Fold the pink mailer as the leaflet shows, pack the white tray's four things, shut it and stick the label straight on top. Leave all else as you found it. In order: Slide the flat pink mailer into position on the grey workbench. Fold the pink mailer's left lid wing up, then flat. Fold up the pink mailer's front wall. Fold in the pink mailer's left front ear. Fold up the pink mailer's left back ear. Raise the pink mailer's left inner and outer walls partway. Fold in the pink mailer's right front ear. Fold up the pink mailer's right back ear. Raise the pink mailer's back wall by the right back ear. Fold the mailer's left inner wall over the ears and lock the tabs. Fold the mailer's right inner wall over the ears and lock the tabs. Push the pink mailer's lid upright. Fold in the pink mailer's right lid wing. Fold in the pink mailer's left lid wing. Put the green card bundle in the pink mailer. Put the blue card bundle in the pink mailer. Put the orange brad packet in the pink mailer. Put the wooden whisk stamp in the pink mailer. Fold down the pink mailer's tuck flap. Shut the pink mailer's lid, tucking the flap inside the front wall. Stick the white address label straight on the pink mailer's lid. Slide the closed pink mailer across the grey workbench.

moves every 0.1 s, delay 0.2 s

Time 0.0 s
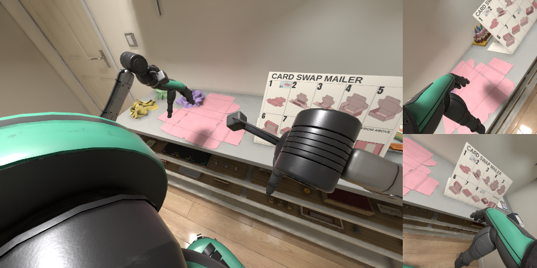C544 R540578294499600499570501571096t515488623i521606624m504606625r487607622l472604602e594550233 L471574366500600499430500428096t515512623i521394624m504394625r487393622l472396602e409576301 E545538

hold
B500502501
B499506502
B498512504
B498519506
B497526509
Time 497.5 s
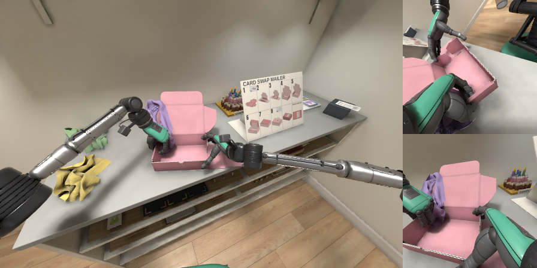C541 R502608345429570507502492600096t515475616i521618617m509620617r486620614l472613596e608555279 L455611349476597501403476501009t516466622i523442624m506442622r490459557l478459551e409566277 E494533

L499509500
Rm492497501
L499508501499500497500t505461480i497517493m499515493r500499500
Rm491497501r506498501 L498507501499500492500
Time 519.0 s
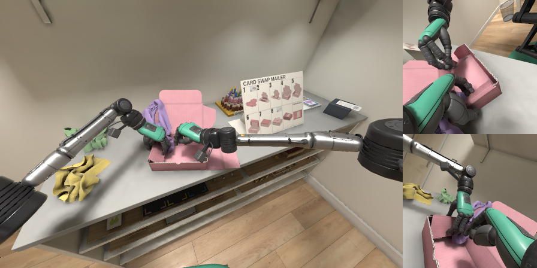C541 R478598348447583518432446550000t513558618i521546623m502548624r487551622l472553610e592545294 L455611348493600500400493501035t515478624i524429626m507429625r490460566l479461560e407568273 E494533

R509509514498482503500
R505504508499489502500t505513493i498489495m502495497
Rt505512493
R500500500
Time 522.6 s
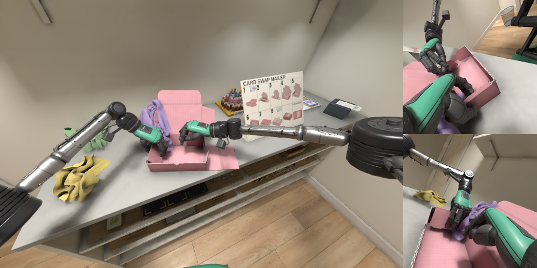C541 R481601353441581503425443534000t515561617i523545624m504548624r487551622l472553610e588546296 L453612346500600501400500502030t515474624i524430625m506430625r490460564l479461558e405570271 E494533

Rt503511493i496493496m501494496 Lt501489498i500506499m500507499
Rt503509494i496493496 Lt501488497m500507498l501499499
Rt504510493i497489494 Lt501487497i499507499m500508498
Rt505516488i497485492m501492496 Lt501485496m500509497r500499499
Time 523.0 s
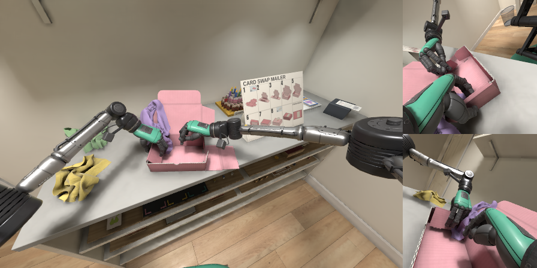C541 R481601353441581503425443534000t514563616i522545623m504548624r487551622l472553610e588546296 L453612346500600501400500502028t515474624i524431625m506431625r490459562l478461556e405570271 E494533

Rt506518487i498484491 Lt501484496i499508498
Rm500492496
Lt501482495i499509498m499510497r500500499l500500499
Lt502481495m499511497
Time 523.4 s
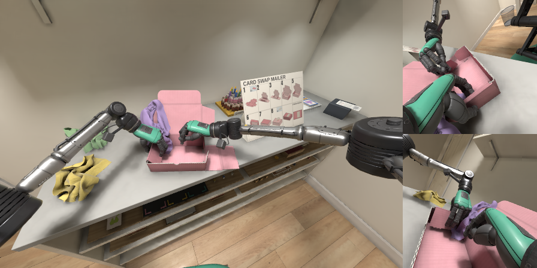C541 R481601353441581503425443534000t516563616i521545623m505546623r487551622l472553610e588546296 L453612346500600501400500502027t515473624i524431625m507431625r490459562l479460556e405570271 E494533

Rt506512492i499489494m502496498 Lt502480494i499510497m499511496r500500499
Rt507511494i499490495 Lt502479493i499511497m500512495r500500499
Rt507513492i499488494m501496498 Lt502477493m500513495l500500499
Rt506516488i498485492m501494497
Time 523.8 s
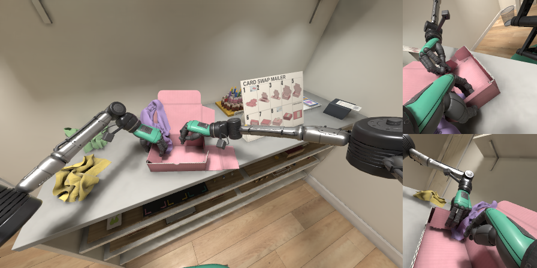C541 R481601353441581503425443534000t513564615i520543622m504545622r487551622l472553610e588546296 L453612346500600500400500502026t515473624i524432625m506432626r490459561l479460555e405570271 E494533

Rt506513491i498486493m501495498 Lt502476492i498512497m499514495r500499499
Rt505514490i498486492 Lt503474491i498513496
R498499499500501500500t505515489i497484491m500495498 Lm499515494
R492497492501507499500t505513491i497486492m500496498 Lt503472490i499514496r500500499
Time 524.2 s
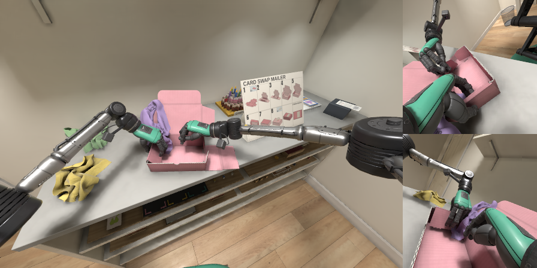C541 R481601353441581503425443534000t515564615i522545623m505544622r487551622l472553610e588546296 L452612346500600500400500502025t515472624i523432625m506432626r490458560l478460554e405570271 E494533

R487495485501513498500t505514490i498486493
R486495480501517497500t505512491i498487493 Lt503470489i499515496m500517494l500499499
R487496480501518496500t505510494i498488494m501497499 Lt503469488m500517493r500500499
R489498480501518496500e501506498 Lt504468487i498516495m500518493
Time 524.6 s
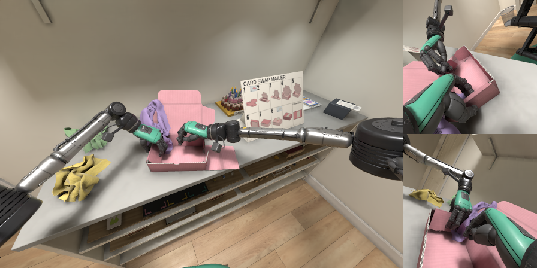C541 R477600349443582511428445542000t513564615i521544623m504544622r487551622l472553610e591546295 L452612346500600500400500502025t515472624i524432625m506432626r490458559l478460554e405570271 E494533

R489497481501518497500t506511492i498487493m501497498e496508501 Lt504467486i497517494m499519492
R488497483501519497500t504510493i498487493m500497498 Lt504466486i497518494r500499499l501500499
R487498484501519497500t505512492i498486492m500496498 Lt504465485m499520491
R486497486501519496500t505515489i497485491m500495498 Lt504464484i498519494m499521491l500500499
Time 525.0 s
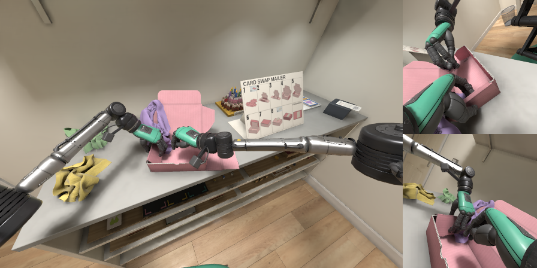C541 R473599341452584526439447559000t515564615i521544623m505544622r487551622l472553610e590549295 L452612346500600501400500502024t515472624i524433625m506432626r490458558l478459553e405570271 E494533

R485497486501519496500t506512492i498488493m501497499 Lt504463484
R482496488501519496500t506507496i499492496m501499500e463508512 Lt504462482i498520493m499522490r499500499
R480496489501519496500t506508496i499492496m501498499e456508512 Lt505460482i497521493
R477495491502519496500t506512492i498488494m501497498e450508510 Lt505459481m499523490
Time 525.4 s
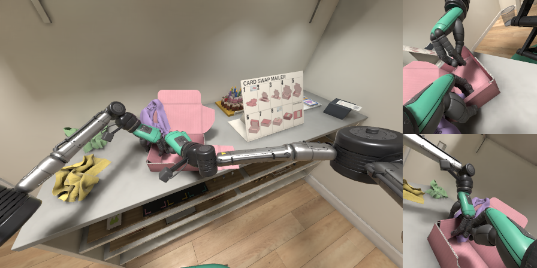C541 R468598335465586538454449573000t513565614i521542622m504544622r487551622l472553610e578554299 L452612346500600500400500502024t515472624i524433625m506433626r490457557l478459552e405570271 E494533

R476496491501518496500t506510494i499488494e446509507
R474496494501517497500e445507503 Lt505458479i497522492m498524489r500499499l500499499
R475500496501516497500t505512492i498486492
R481506499501510498500t505512491i498485492m500496498
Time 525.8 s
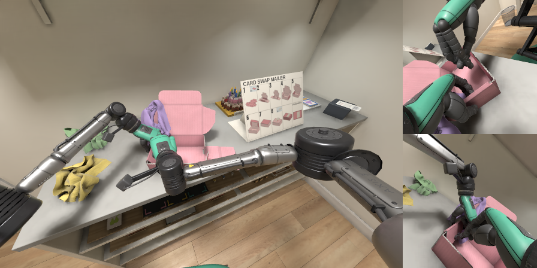C541 R459596332481587546472450582000t514565614i521544623m504544622r487551622l472553610e558557302 L452613347501600501400501502023t516471624i523434625m508433626r489457557l478459552e405570271 E494533

R489513502t505513491
R497514504500501499500t506511492i498487493m501497498
R500511502t506506497i499491495m501499500
R500508500t506507496i499490495
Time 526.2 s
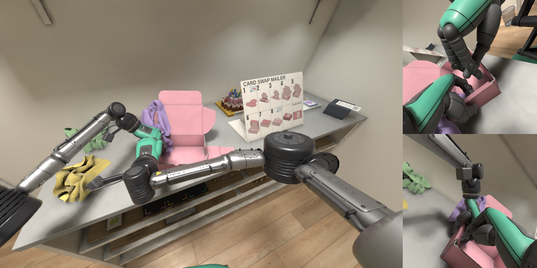C541 R453599332489587549481450584000t512565614i521543623m504543621r487551622l472553610e548560300 L453613347501600501400501501022t516472624i524435625m510434626r490457556l478458551e405570271 E494533

R500507500t506513491i498485492m501496498
R500505500t506512492i499486493m501497499
Ri499486492m500497499
Rt505513491i498485491m500498499
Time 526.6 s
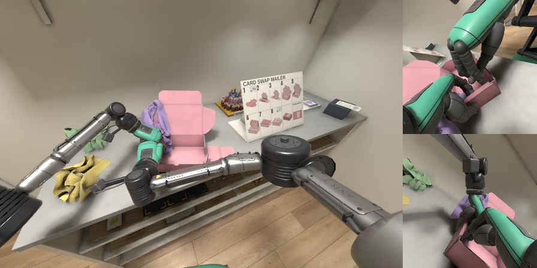C541 R453603332489587549481450585000t514566614i521544623m505542621r487551622l472553610e547562300 L452613347501600501400501501022t516472624i524435625m510434626r490457556l478458551e405570271 E494533

Rt505509494i498488493m500500499
Rt506510494i499489494m500499500
Rt506513490i498486492m500498499
hold
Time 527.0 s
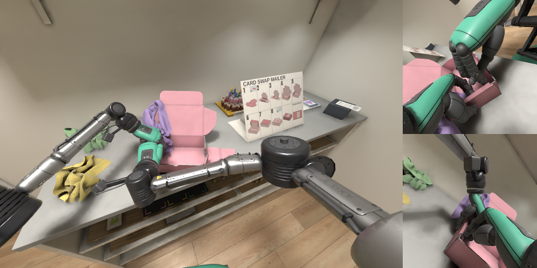C541 R453603332489587549481450585000t513566614i521543622m504542620r487551622l472553610e547562300 L452613347501600501400501502022t515472624i524435625m511434626r490457556l478458551e405570271 E494533

Rt506508495i499490495m501500500
Rt506508495i499489495
Rt506511492i498487493m501498499
Rt506512492
Rm500499500 Lt505457479i497521492m494524489
